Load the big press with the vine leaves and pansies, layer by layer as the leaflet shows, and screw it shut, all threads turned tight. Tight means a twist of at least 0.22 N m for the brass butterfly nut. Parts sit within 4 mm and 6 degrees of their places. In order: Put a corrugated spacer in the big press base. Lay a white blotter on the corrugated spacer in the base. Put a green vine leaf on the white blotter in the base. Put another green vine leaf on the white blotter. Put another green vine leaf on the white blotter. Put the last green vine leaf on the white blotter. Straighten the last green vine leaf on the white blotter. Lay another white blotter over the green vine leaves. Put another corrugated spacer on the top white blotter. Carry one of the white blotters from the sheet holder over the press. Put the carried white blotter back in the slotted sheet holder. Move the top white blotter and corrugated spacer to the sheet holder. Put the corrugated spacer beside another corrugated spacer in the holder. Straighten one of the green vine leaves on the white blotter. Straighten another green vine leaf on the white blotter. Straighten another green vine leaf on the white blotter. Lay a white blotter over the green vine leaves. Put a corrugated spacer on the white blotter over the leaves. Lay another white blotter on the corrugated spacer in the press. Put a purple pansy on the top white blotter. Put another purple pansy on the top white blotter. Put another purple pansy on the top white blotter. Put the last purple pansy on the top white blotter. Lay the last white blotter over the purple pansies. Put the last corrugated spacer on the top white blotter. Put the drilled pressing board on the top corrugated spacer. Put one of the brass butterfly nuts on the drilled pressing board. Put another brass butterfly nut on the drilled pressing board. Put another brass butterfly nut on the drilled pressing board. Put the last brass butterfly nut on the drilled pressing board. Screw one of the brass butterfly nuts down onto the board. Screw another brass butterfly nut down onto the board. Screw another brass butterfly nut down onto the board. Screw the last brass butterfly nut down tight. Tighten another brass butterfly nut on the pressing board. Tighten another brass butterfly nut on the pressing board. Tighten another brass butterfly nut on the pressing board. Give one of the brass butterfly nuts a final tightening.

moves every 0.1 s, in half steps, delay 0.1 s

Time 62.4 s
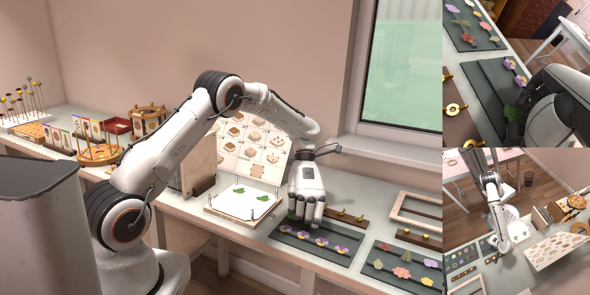C523 R566662479500600497493498400016t524540655i524593656m509562605r486557594l469556584e496550451

Rt500498500i500499500
Rt500499499m500500498r500501498l501500499
Ri500500499m500500496r500501497l501500497
Rt500502499i500498499m500500496r500500496
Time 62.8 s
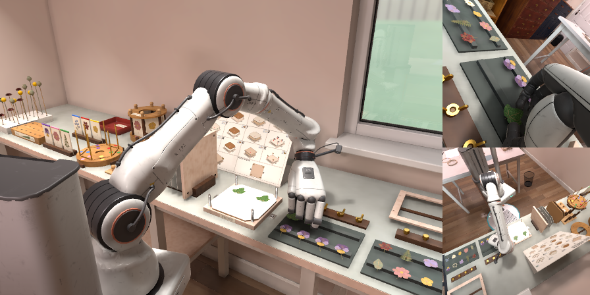C523 R566662479500600498493498400016t524539654i525592657m509562604r486557593l470556584e496550451

Rt500502500m500500496r500500496l500500497
Rt500506501i500496501m500500504r500500503l500499503
R499496499t500501500i500500501m500500504
R499492499t500501500i500499500m500500502r499500502l500500501
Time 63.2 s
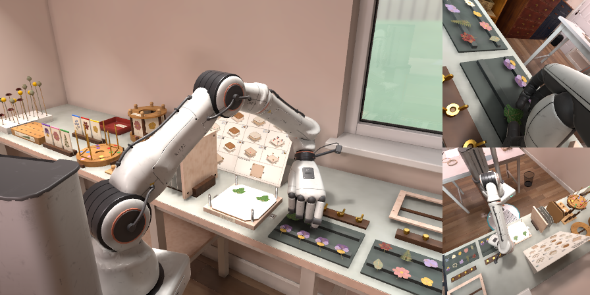C523 R566662479500600498493498400014t524541655i525591657m509562603r486557591l470555583e496550451

R499486499m500500497r499501497l500501497
R497476500i500499499m500500496
R493470501501490501500m500500496r500501497l501501497
R487466501504472507500
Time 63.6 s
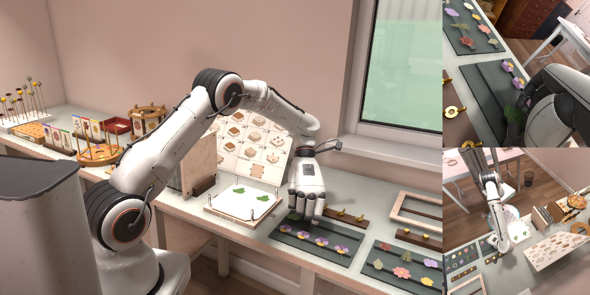C523 R566658479500600498494498400014t524541655i525590657m509562601r486558590l469556581e496548450

R480460505507454513500
R471458508509440516500
R460460513514426517500
R448466518516414518500
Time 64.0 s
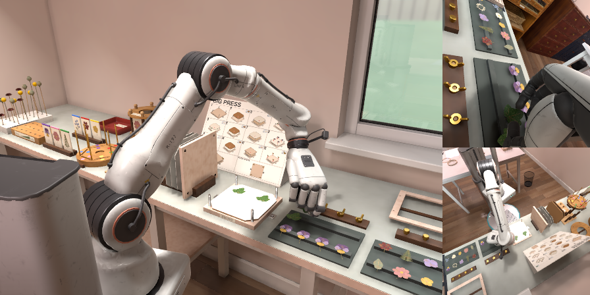C523 R561650481490599502532505405014t524541655i525590656m509562599r486558589l470557580e488538446

R441472522518408516500
R437478523518406513500
R436484525521406511500
R434488526522406506500
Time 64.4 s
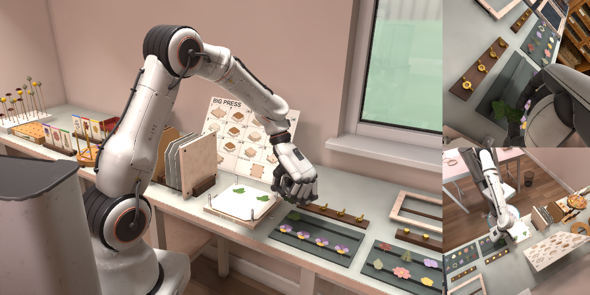C523 R548645486476597501584521449014t524541655i525590656m509562599r486558589l470557580e474523434

R437488523523412504500
R441488522523418501500
R448490521520428498500
R454492518517440498500
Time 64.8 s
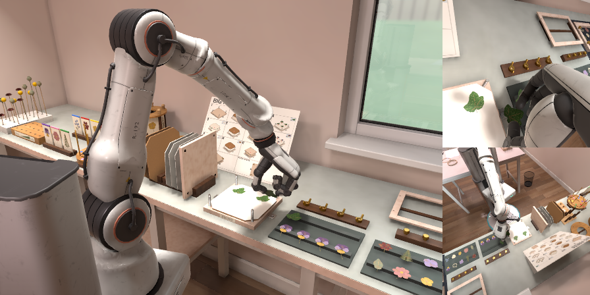C523 R534643491474597498596526515014t524541655i525590656m509562599r486558589l470557580e462514421

R461494514516450499500
R468494513513458499500
R470496512511462498500
R471496510511466498500
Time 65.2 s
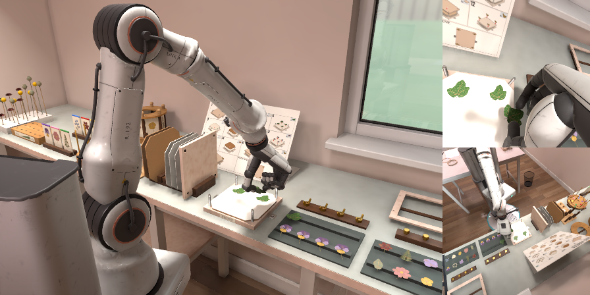C523 R526642495478598497583520551014t524541655i525590656m509562599r486558589l470557580e456512415

R473498509510468499500
R474498510510470499500
R476498512509470497500
R474500510509470497500
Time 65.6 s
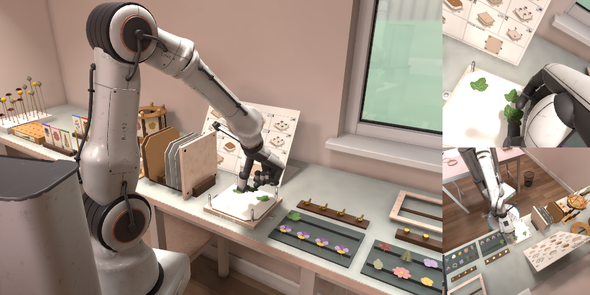C523 R520642497482598498569514571014t524541655i525590656m509562599r486558589l470557580e454511412

R474502510507470499500
R473502512509470497500
R471502513509468497500
R468502513509464495500
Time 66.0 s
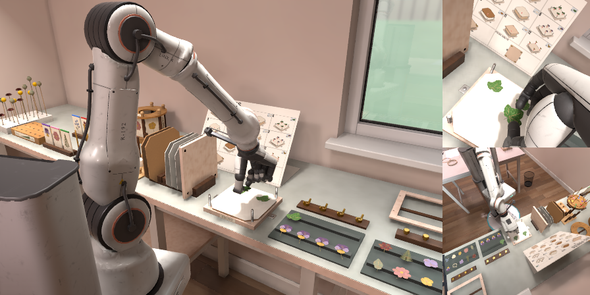C523 R516642498486599498553509584014t524541655i525590656m509562599r486558589l470557580e454511412

R467506515509462495500
R463508516509458495500
R458512517509454492500
R456514517507450490500
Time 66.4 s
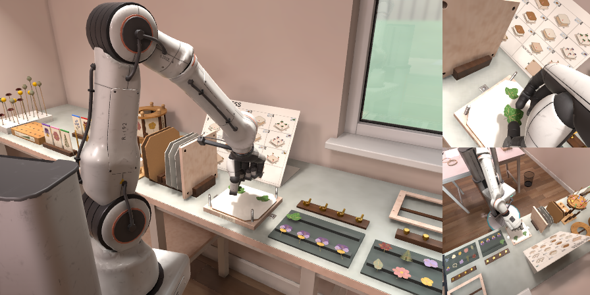C523 R508644502493600500522502598014t524541655i525590656m509562599r486558589l470557580e454511412

R460514516506456492500
R468512513506464495500
R478508509504478499500
R490502504503490500500
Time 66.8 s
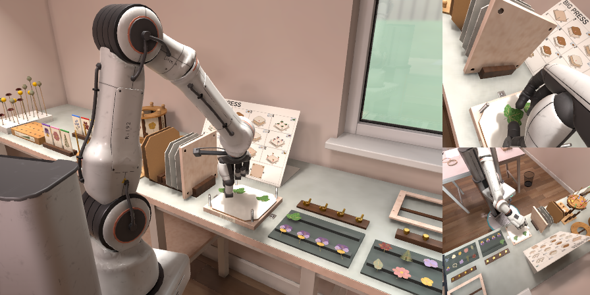C523 R500647504500600502492498600014t524541655i525590656m509562599r486558589l470557580e456512415

hold
hold
hold
hold
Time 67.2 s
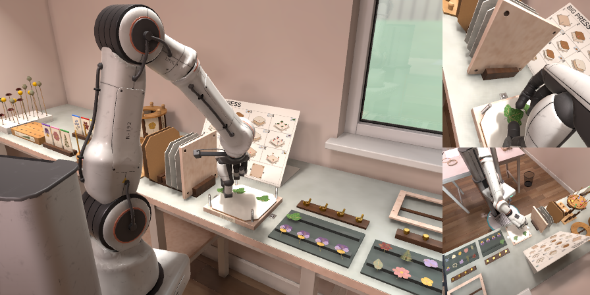C523 R500647505500600503489497599014t524541655i525590656m509562599r486558589l470557580e457512416

hold
R500500500
hold
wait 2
R500520497500504500500
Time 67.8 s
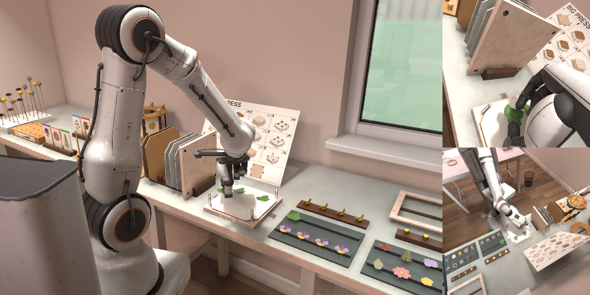C523 R500647505500600503490497599014t524541655i525590656m509562599r486558589l470557580e457512416

R499540496500508500500
R497546494500506500500
R499536496501504499500
R500528497501504499500
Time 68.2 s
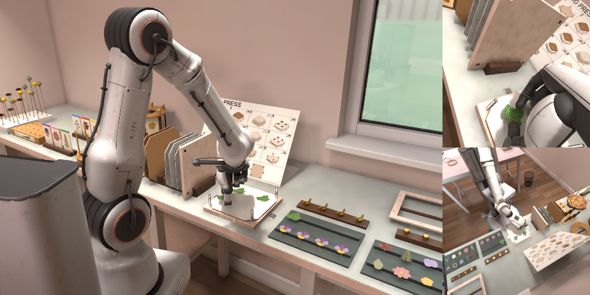C523 R500655504500600503494497600014t524541655i525590656m509562599r486558589l470557580e460514419

R499520499
R499510499
hold
hold
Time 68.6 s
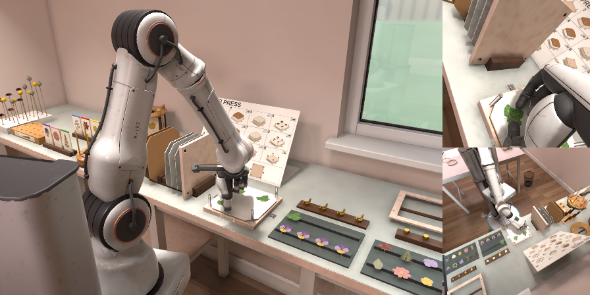C523 R500659504500600503495497600014t524541655i525590656m509562599r486558589l470557580e462515422

Rr500500499
hold
Rt500499500i500501500r500500501
Rt500498500i500502500r500500501
Rt500497500i500503500
Rt500497500i500503500
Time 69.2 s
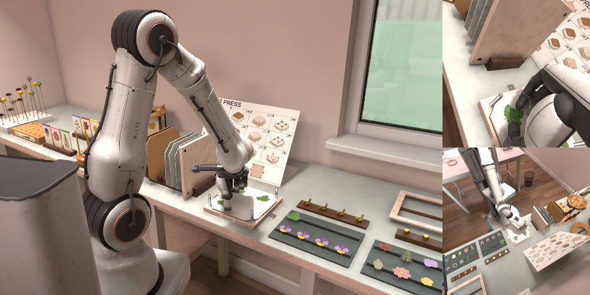C523 R500659504500600503495497600015t524540655i525591656m509562599r486558589l470557580e462515422

Rt499495500i499506500m500500502r500500501l500500502
Rt500495500i499506500m500500504r500500503
Ri499505500m500500505l500500502
Rr500500503l500500502
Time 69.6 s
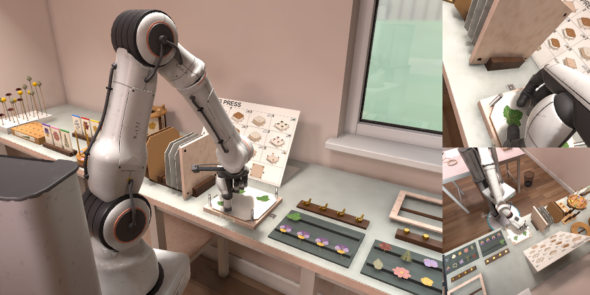C523 R500659504500600503495497600022t523536655i524596656m509562600r486558590l470557581e462515422

Rm500500502r500499502
Rl500499502
Rm500500501
Rl501499501
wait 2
R500486500
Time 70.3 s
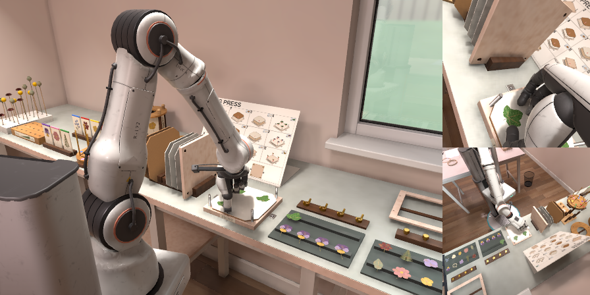C523 R500659504500600503495497600026t524533655i523600656m509562605r486557593l470555584e462515422

R500468500
R501446499
R503432497499504501500
R517438492496518504500
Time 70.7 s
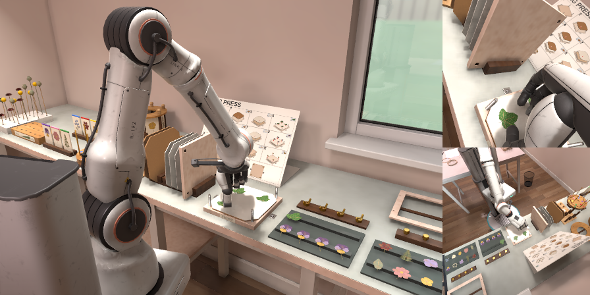C523 R500653504500600503495497600026t524533655i523600656m509562605r486557593l470555584e459513418

R533454488490530507500
R547474486488538508500
R554488485489542505500
R552498482490542504500
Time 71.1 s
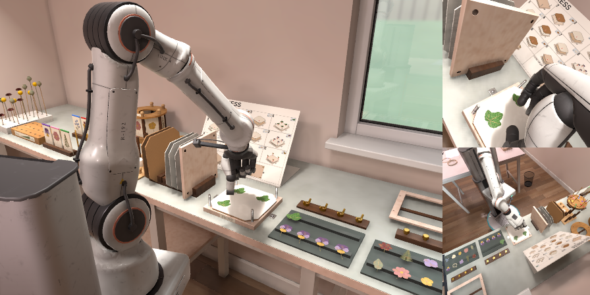C523 R506642502496600498515502599026t524533655i523600656m509562605r486557593l470555584e453511412

R547500483492540500500
R544502483490536498500
R540502484493532498500
R537502487494530497500
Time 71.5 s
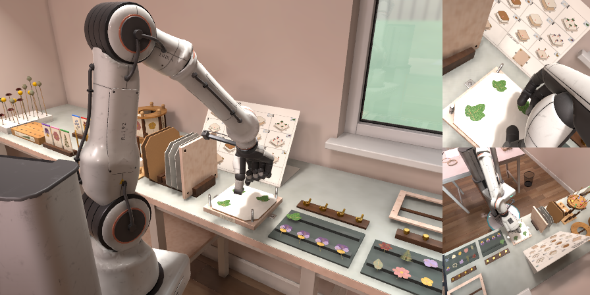C523 R517642498493600494543509590026t524533655i523600656m509562605r486557593l470555584e454511412

R534500487494530497500
R532500487496528496500
R532502487495526494500
R529502487495526494500
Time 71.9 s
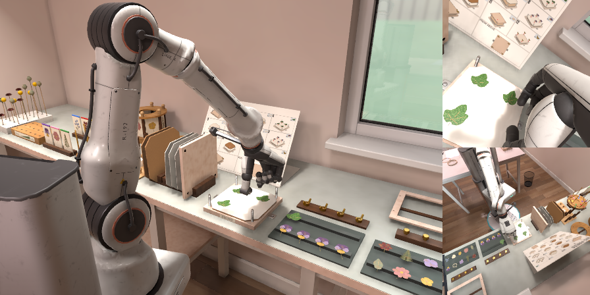C523 R524642496492599493562511577026t524533655i523600656m509562605r486557593l470555584e455512413

R532500487496526496500
R532500487497526494500
R533502485497526494500
R533502485497528494500
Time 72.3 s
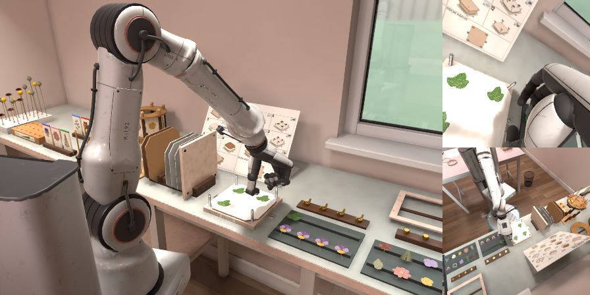C523 R531642493493599492577510563026t524533655i523600656m509562605r486557593l470555584e456512414

R534502484499530493500
R539502483500534492500
R543504482500536492500
R546510482502538490500
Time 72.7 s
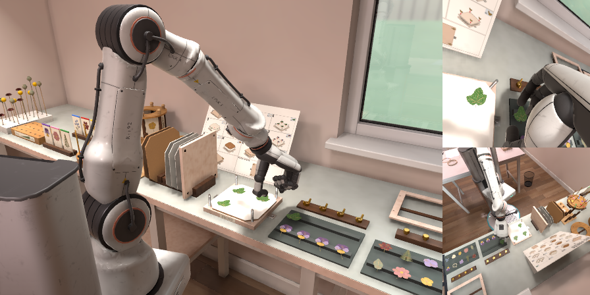C523 R538643491494600494588508547026t524533655i523600656m509562605r486557593l470555584e458513416

R543518482503538489500
R537530481505540490500
R534540484505536490500
R529546487502524493500
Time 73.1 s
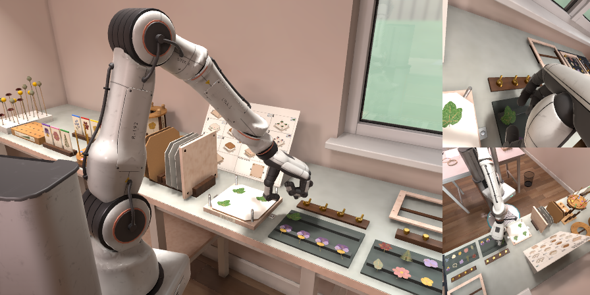C523 R549647487499600499599501517026t524533655i523600656m509562605r486557593l470555584e462515421

R519542491500512494500
R509524495
R502508496
hold
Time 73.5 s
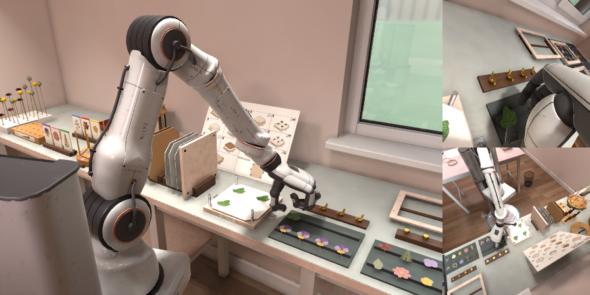C523 R553655485502600500600498505026t524533655i523600656m509562605r486557593l470555584e468518426

R499500499500500500500
hold
hold
R499492499500510500500
R499486499500520500500
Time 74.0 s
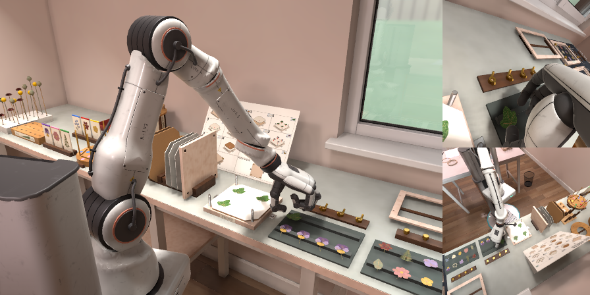C523 R554655485502600500600498505026t524533655i523600656m509562605r486557593l470555584e468518426

R500478503500532500500
R503478503500540500500
R501496504499544501500
R500514503499542501500
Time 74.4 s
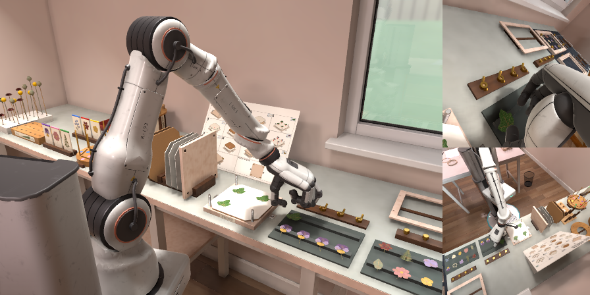C523 R554651486503600500599497483026t524533655i523600656m509562605r486557593l470555584e467518428

R501520501497534500500
R500514500499522499500
R500506500500510500500
hold
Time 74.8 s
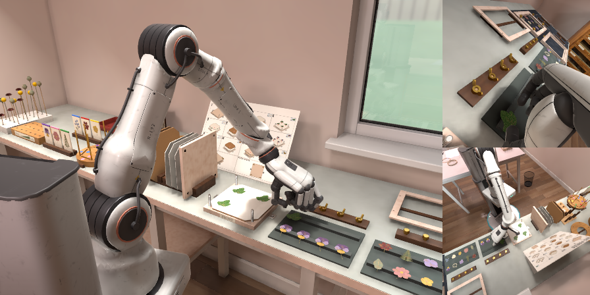C523 R554655486503600499591497458026t524533655i523600656m509562605r486557593l470555584e471522436

hold
hold
R499500499t500499500i500502500
hold
hold
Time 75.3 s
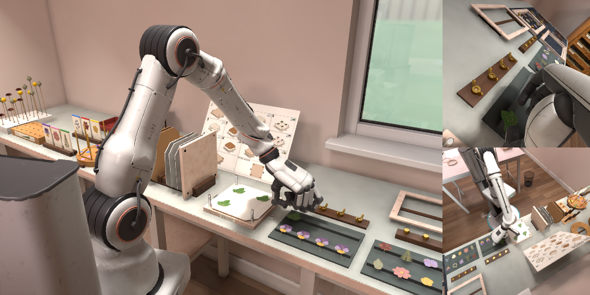C523 R555655486502600499591498458027t524533655i523600656m509562605r486557593l470555584e471523436

hold
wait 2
R500514497
R501528499500500497500
R501530499
